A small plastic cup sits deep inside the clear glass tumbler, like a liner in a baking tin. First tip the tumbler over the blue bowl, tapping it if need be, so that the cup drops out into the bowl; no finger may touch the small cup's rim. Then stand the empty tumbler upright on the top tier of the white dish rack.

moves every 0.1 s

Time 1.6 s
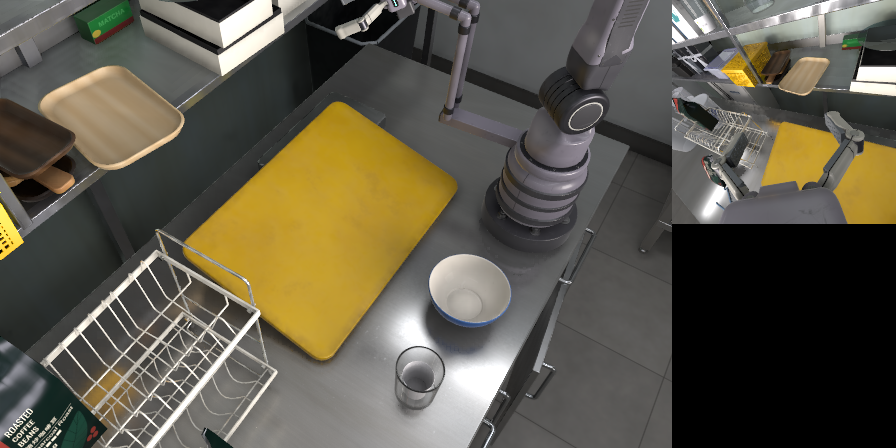C552 R502627444410543503507508599092

hold
R501503497501498500500
R503507493502496499500
R505514488504492498500
R507520483506489497500
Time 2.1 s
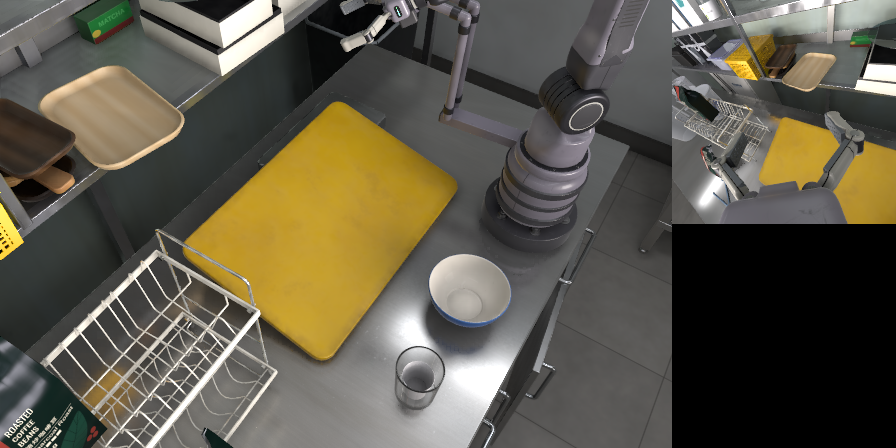C552 R503631440411545497499503600092

R509526478507486496500
R511530474507484496500
R511531473507482496500
R511532473507482495500
R511533473507482495500
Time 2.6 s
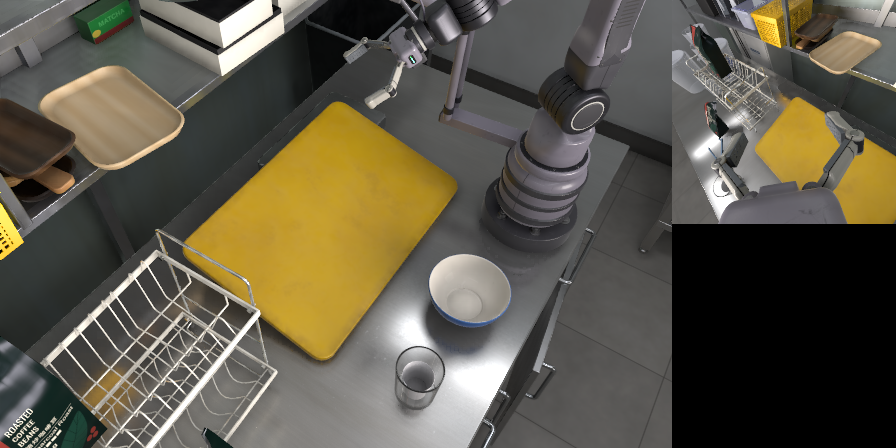C552 R509647426418553478469491595092

R511533473506482495500
R511533473506482496500
R512533473506482496500
R512533472505482496500
R511534472504481495500
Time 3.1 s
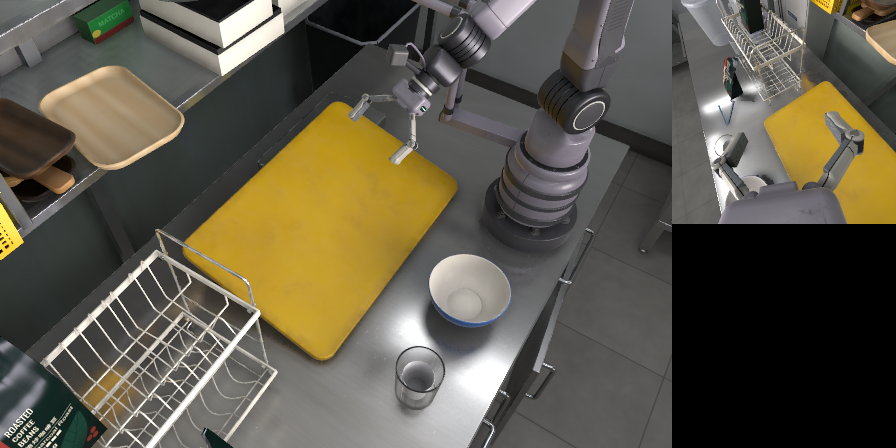C552 R514664412434563460439486578092

R511534473504481495500
R512534473503481495500
R512535473503481496500
R511535473502481496500
R511535472501481495500
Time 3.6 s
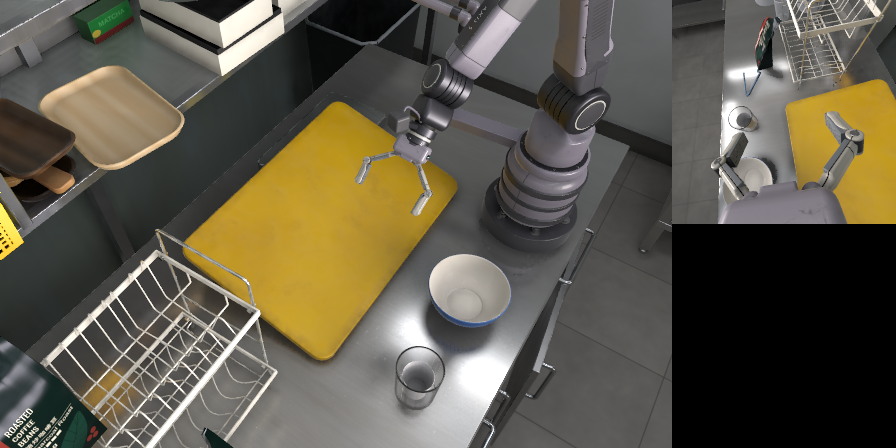C552 R520682397456570444415488551092

R511536472501481495500
R512537472500481495500
R512538473499481496500
R512539472498481496500
R511539472497481496500
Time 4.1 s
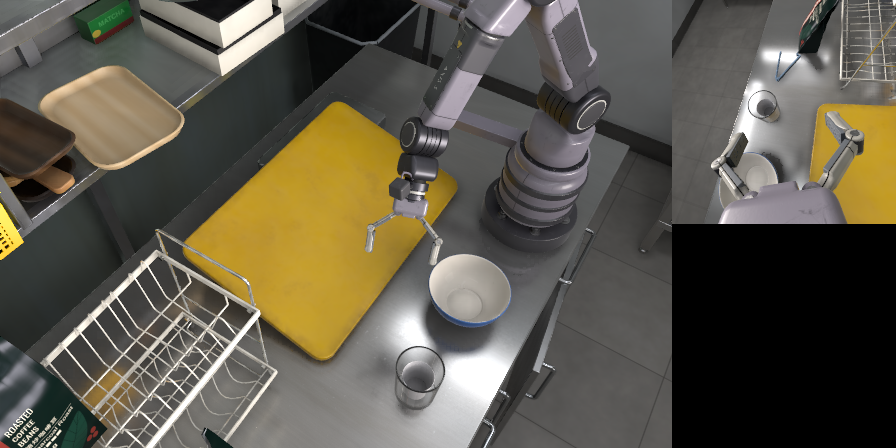C552 R526702382484572433402496519092

R511540472496482496500
R511542472495482497500
R511543473494482497500
R510544474493482498500
R509541476492484499500
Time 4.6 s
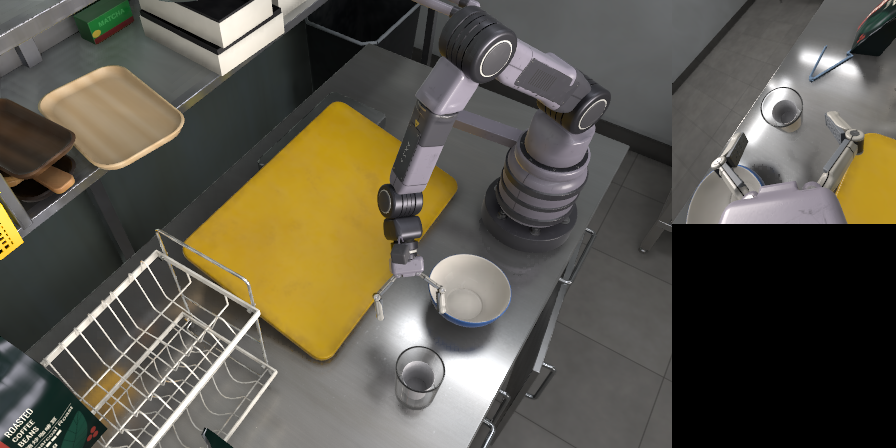C552 R532725368511565425401501486092

R507535481493487499500
R505526487494491499500
R503518491496494500500
R502510495498497500500
hold
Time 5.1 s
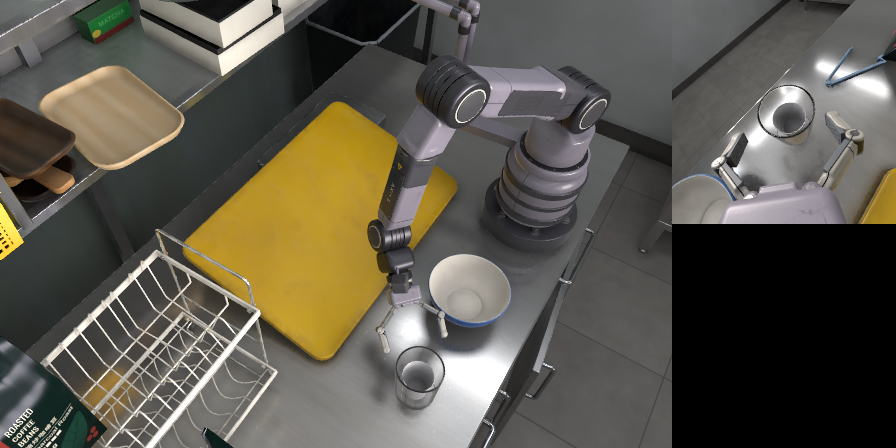C552 R534735362522559422404500473092

hold
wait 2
R499502499
R499504496500501500500
R500506493
R501508491500501500500
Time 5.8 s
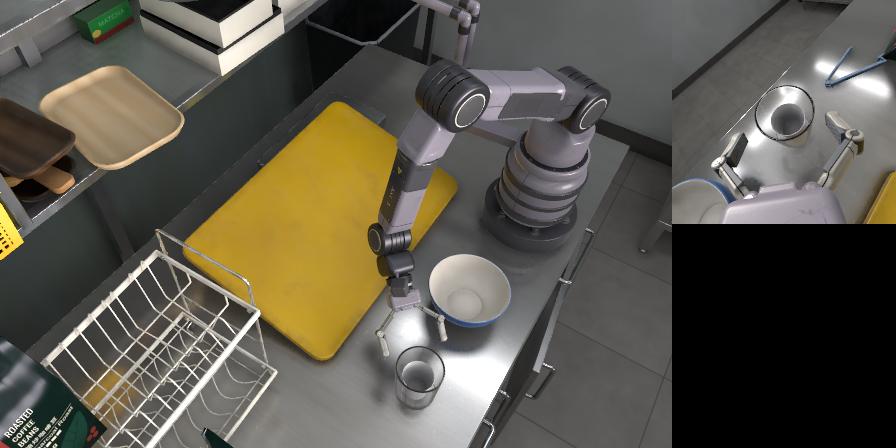C552 R533737361521559422403500474092

R502510488
R503511486500501500500
R503510487
R503509490
R503506492
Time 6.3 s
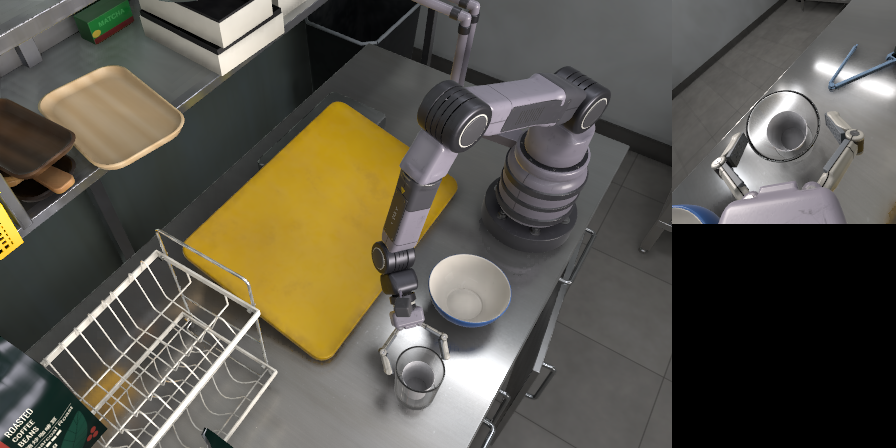C552 R535742354520559422403500475092

R502504494
hold
R500501499
hold
hold
R500500500500500500460
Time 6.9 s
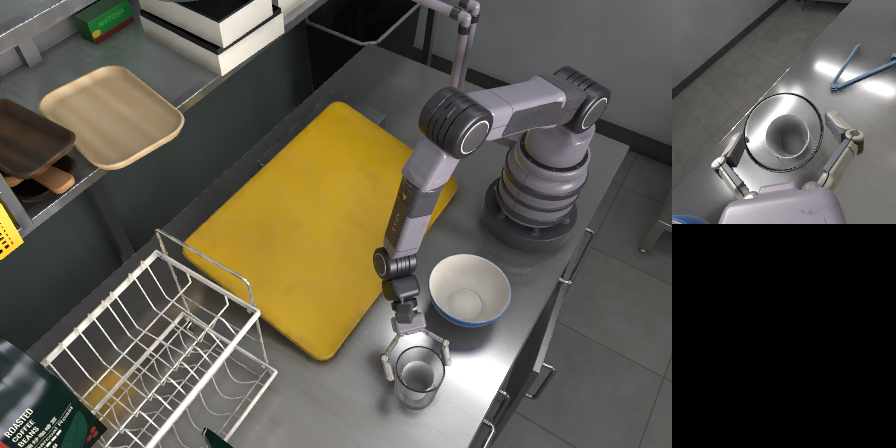C552 R535743353520559422403500475092

R500500500500500500460
R500500500500500500460
R500500500500500500460
R500500500500500500460
R500500500500500500490
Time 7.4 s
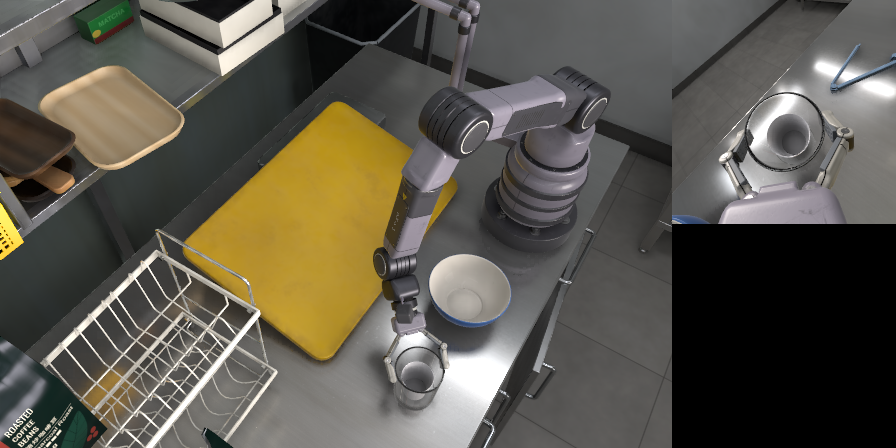C552 R535743353520559422403500475083

R500499500500500500490
R500495500500500500490
R501489501501500499500
R505478505503501496500
R510468509506502493500
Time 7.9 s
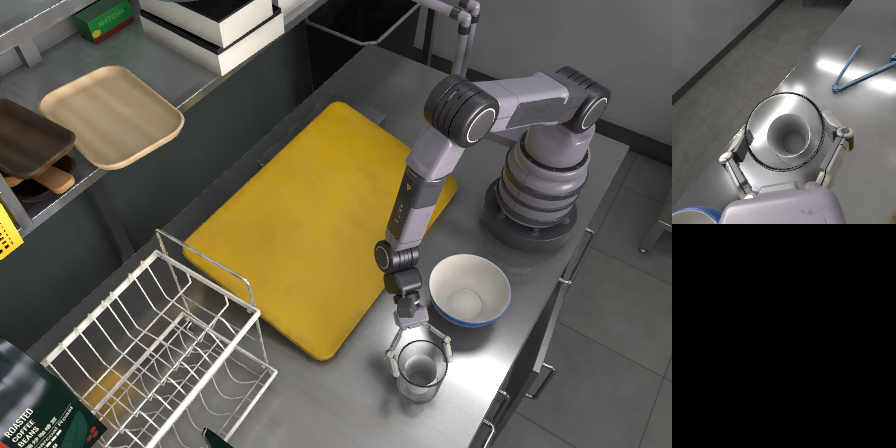C552 R537737354522561423403505476082

R515465515509503490500
R520466520512503488500
R522470523513504487500
R522474524513504486500
R522479526513504486500
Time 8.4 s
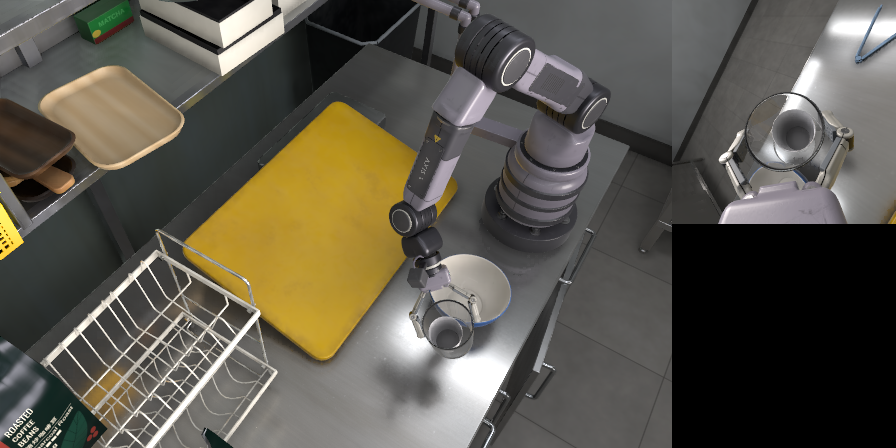C552 R547721365532570436406531487082

R521482527513504486500
R521485529514504486500
R520488530514503486500
R520492530514503487500
R520496530514504487500
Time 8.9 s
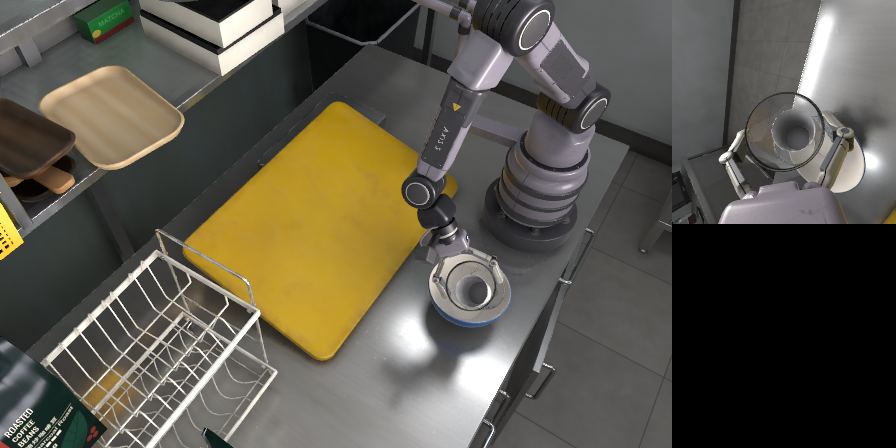C552 R558715380545575451416553504082

R520500531514504486500
R519504532514503486500
R519508532515503487500
R518512531515503487500
R516516528513503488500
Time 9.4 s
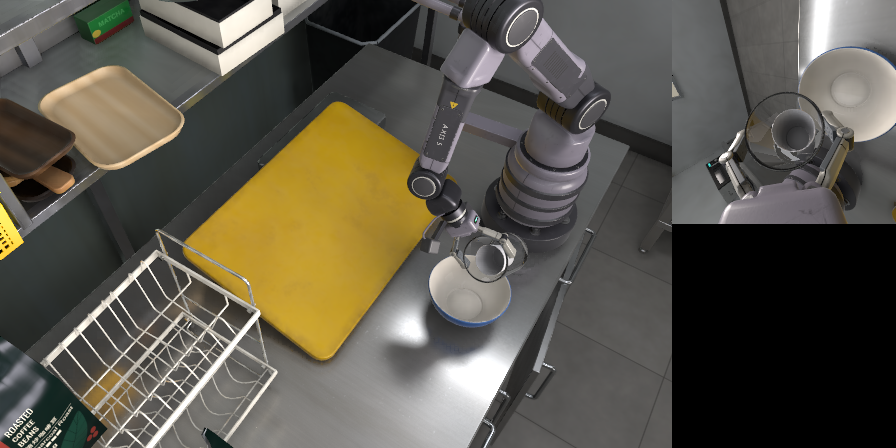C552 R568719397560573467431568524082

R514518525512503489500
R510516519509502491500
R506513513507502494500
R503507506504501497500
R501502502
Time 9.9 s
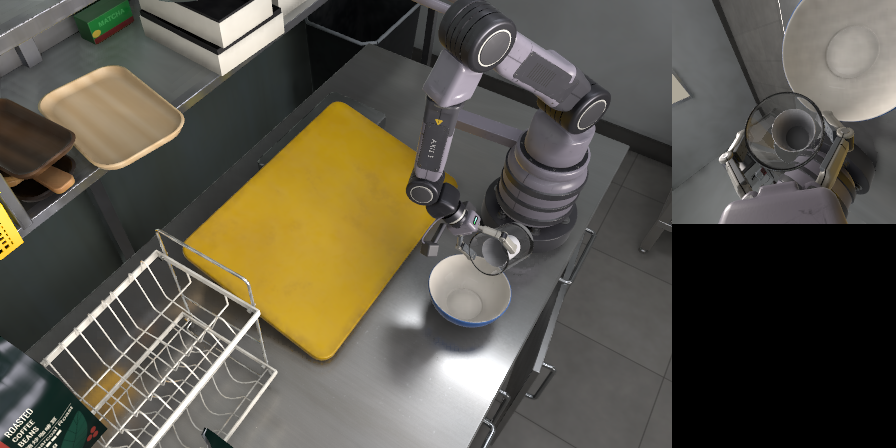C552 R572726404567569473440572535082

hold
hold
R499501499502500497500
R497503499504500494500
R496505498507500491500
R494506497509500488500
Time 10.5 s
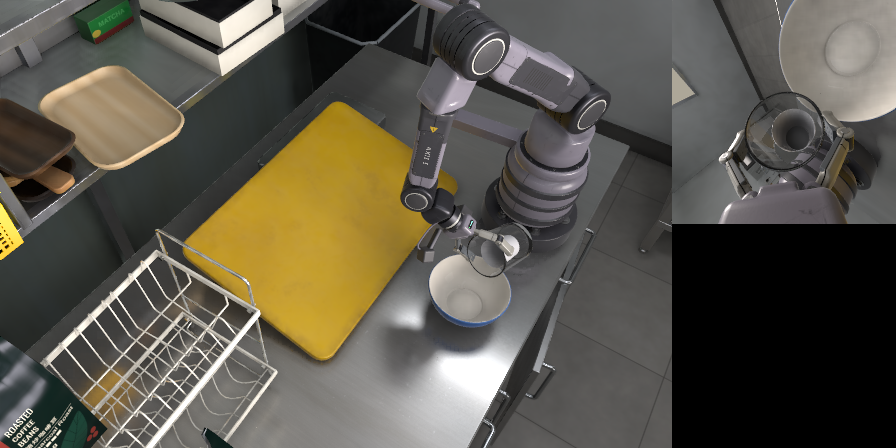C552 R571727404572566477445574539082

R494507496511500485500
R493507495512500484500
R493506495512500484500
R493505495512500485500
R493504495512500485500
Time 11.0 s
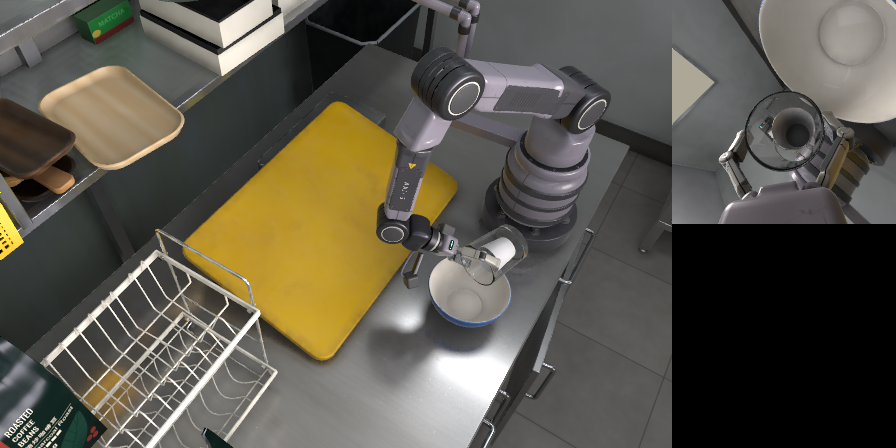C552 R568731401586549487464577553082

R493503495512500484500
R494502495512500484500
R494501495512500484500
R495500496511500485500
R495500496510500486500
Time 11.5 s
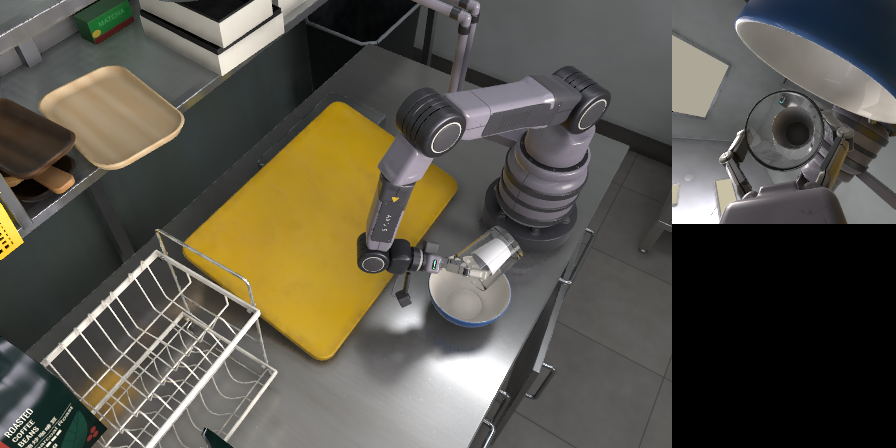C552 R564732399597523496487569571082

R496499497508500489500
R498497498506500493500
R499497499
hold
R500500500500500499500
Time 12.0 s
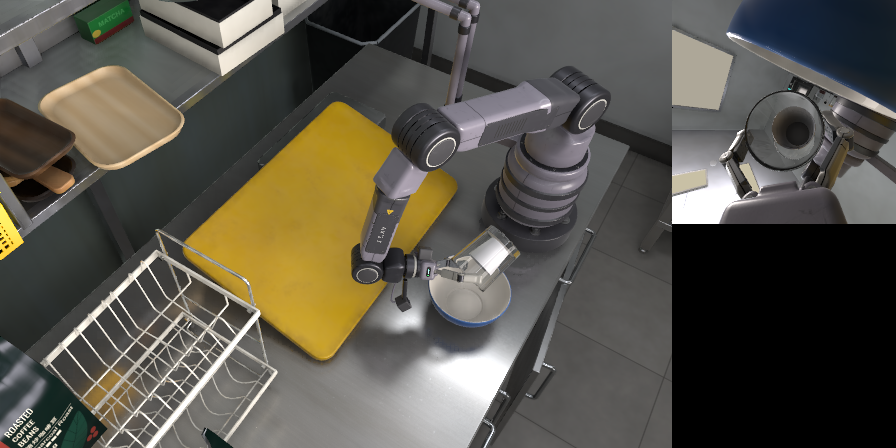C552 R563731398599512498494564576082

hold
R500499500
R500498500501500498500
R500497500503500496500
R500496500505500494500
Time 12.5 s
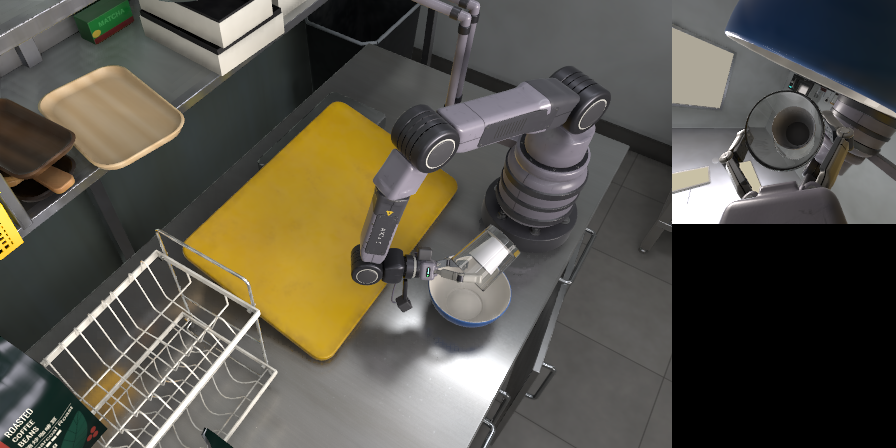C552 R563731398600510498496563577082

R500494500506500493500
R500494500506500492500
R500494500505500492500
R501495501504500494500
R501496501504500496500
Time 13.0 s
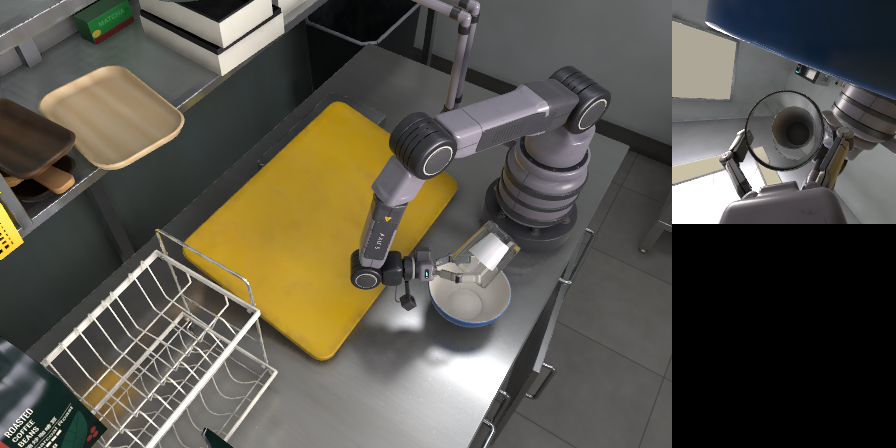C552 R563728398600497498503556583082

R500498500502500497500
hold
hold
hold
R500499500503500500500
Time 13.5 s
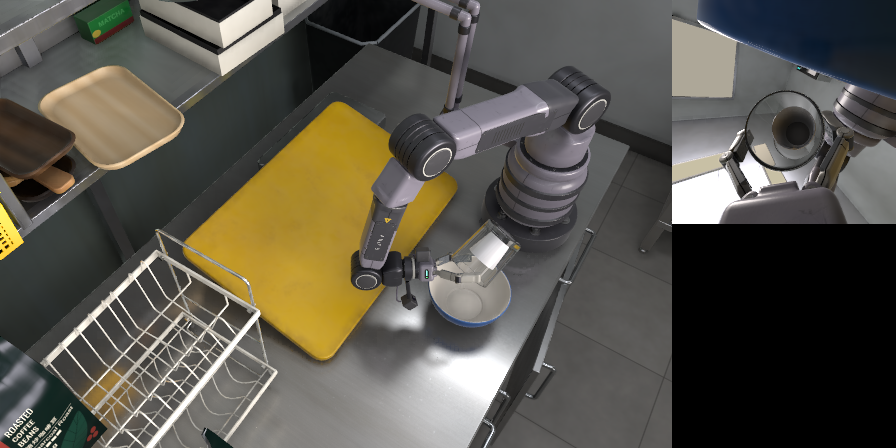C552 R563728398600495498504554584082

R501499501506500500500
R501499501510499500500
R501499501514499499500
R502499501515499499500
R502500502514499499500
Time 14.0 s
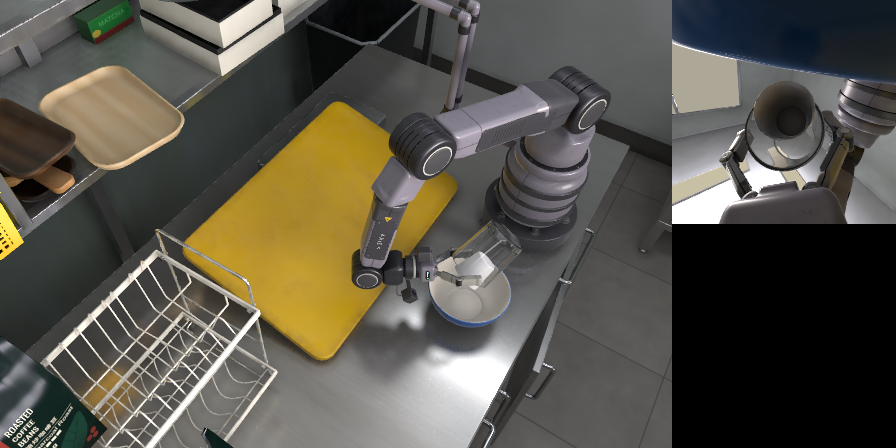C552 R564728398600495498504537593082

R501500501511499499500
R501499501508499500500
R500499500504500500500
R500499500
hold
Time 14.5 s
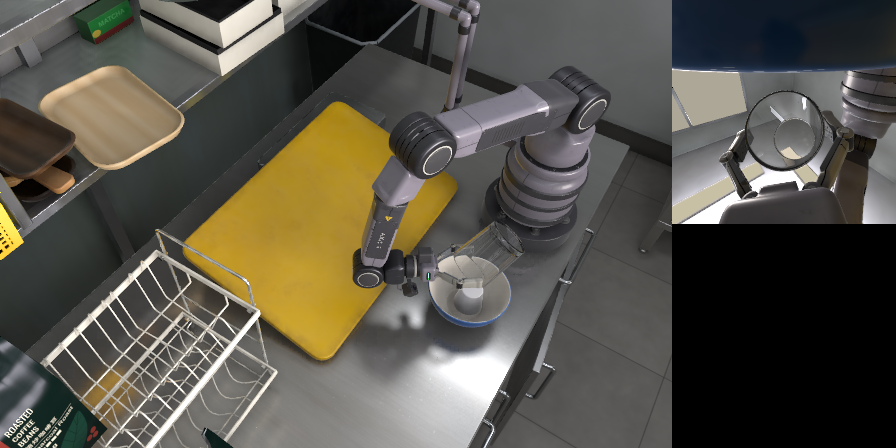C552 R564728398600496498503526597082

hold
R498495498499500502500
R496490495498500505500
R492482491496499509500
R488476488495499513500
